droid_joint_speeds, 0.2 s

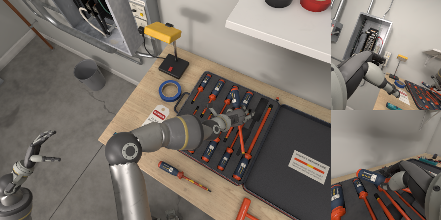R joints 137 -1 124 103 -3 -17 -75, 598 -614 103, 56 -30 -77, -21 -95 22, 18, tips 14 33 105, 19 64 106, 3 64 108, -12 107 94, -27 91 84. L joints 43 31 -6 125 80 -45 39, 590 85 217, 5 -97 -22, -90 5 -43, 81, tips 13 10 103, 18 -89 104, 3 -89 105, -11 -90 102, -24 -88 86. Torso joints 181. Camera 339 -356 866, 40 3 -92, -22 -97 -12

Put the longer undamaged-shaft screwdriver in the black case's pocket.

[-0.53, 0.14, -0.33, -0.74, 0.49, 1.21, 0.38, 0.97, 0.000, 0.000, 0.000, 0.000, 0.000, 0.000, 0.000, 0.000, 0.000, 0.000, 0.000, 0.000, 0.000, 0.000, 0.000, 0.00, 0.00, 0.01, 0.00, 0.01, 0.00, 0.00, 0.00, 0.000, 0.000, 0.000, 0.000, 0.000, 0.000, 0.000, 0.000, 0.000, 0.000, 0.000, 0.000, 0.000, 0.000, 0.000, 0.000]
